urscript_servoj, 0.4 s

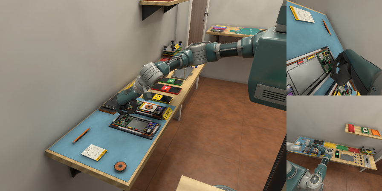R joints 73 0 -89 85 39 -72 50, 532 218 822, 10 -15 -98, 80 61 -1, 0, tips 18 39 106, 19 54 108, 7 43 74, -10 40 66, -22 39 59. Torso joints 624. Base. Camera 33 785 1325, 51 -71 -48, -81 -58 0
servoj([1.2804, -0.0009, -1.5512, 1.4792, 0.6797, -1.2619, 0.8657])
rq_move(255)
set_thumb([0.018, 0.039, 0.106])
set_index([0.019, 0.054, 0.108])
set_middle([0.007, 0.043, 0.074])
set_ring([-0.010, 0.040, 0.066])
set_little([-0.022, 0.039, 0.059])
set_torso([0.624])
set_base([0.000, 0.000, 0.0000])

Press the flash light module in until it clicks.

servoj([1.2684, 0.0099, -1.5578, 1.4875, 0.6676, -1.2547, 0.8701])
set_thumb([0.018, 0.043, 0.106])
set_index([0.020, 0.051, 0.108])
set_middle([0.007, 0.043, 0.075])
set_base([0.000, 0.000, 0.0003])
